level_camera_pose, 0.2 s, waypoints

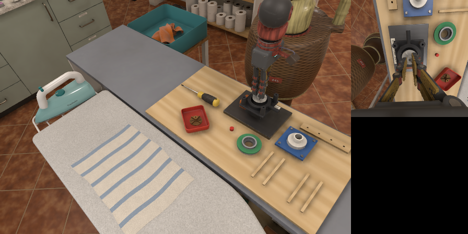R 222 611 631, 1 100 0, -72 1 -69, 13. Camera 747, -9 75 66, 99 12 0
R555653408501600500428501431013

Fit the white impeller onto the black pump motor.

R556654408500600500428501431008
